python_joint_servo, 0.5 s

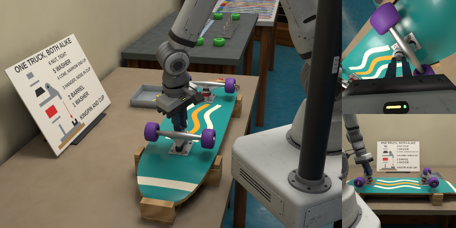R joints -58 20 133 -29 32 -115, 303 278 956, 20 -16 -97, -29 93 -22, 13. Torso joints 553. Base. Camera -651 718 1489, 83 -36 -43, -41 -91 -3
arm.servo_j([-1.007, 0.350, 2.328, -0.504, 0.554, -2.011])
arm.gripper.move(0.013)
torso.move(0.553)
base.move(0.000, 0.000, 0.000)

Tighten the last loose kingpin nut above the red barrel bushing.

arm.servo_j([-1.002, 0.347, 2.342, -0.512, 0.546, -0.918])
arm.gripper.move(0.009)
